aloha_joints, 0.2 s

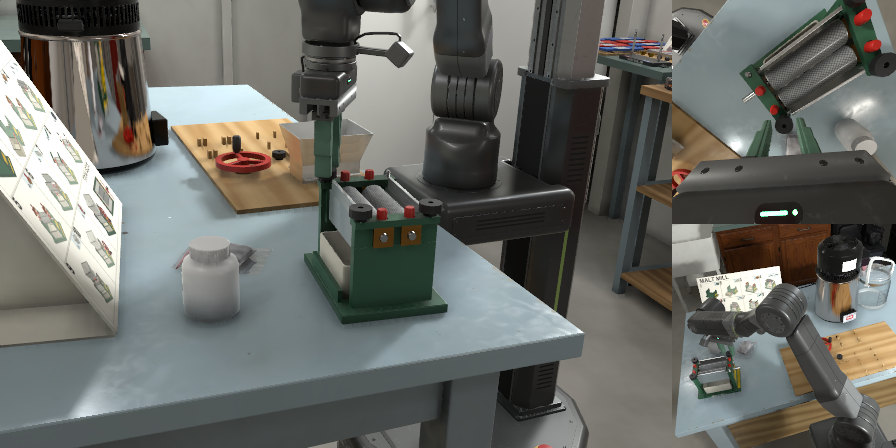R joints -48 38 68 0 74 -98, 483 369 975, 0 -1 -100, 57 82 0, 34. Torso joints 398. Base. Camera 823 1241 1256, -35 -86 -36, -93 37 3
[-0.835, 0.663, 1.195, -0.005, 1.285, -1.704, 0.31, 0.398, 0.000, 0.000, 0.000]

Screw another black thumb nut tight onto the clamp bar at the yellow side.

[-0.835, 0.662, 1.195, -0.006, 1.284, -2.218, 0.31, 0.398, 0.000, 0.000, 0.000]
